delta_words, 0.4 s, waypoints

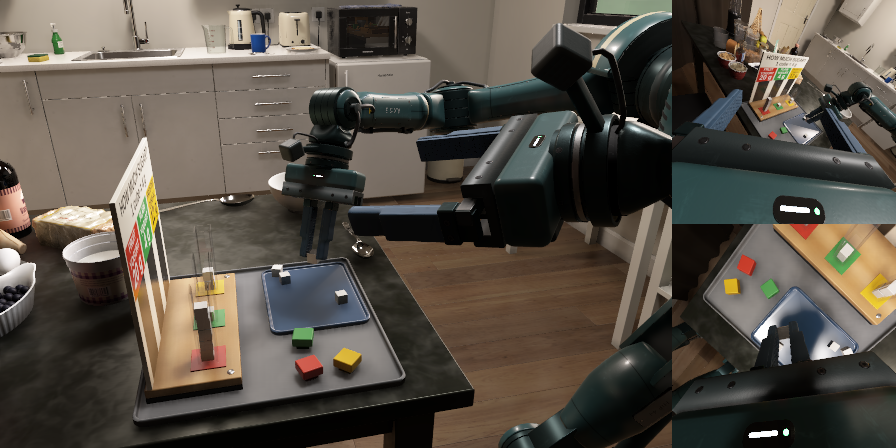R -37 344 686, -16 91 -39, -92 0 39, 15. L 51 137 393, -80 22 55, 52 -20 83, 110. Base. Camera 454, -1 40 91, 100 2 0

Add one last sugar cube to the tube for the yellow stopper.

R left 75 up 46 away 17 cw 26 close 2
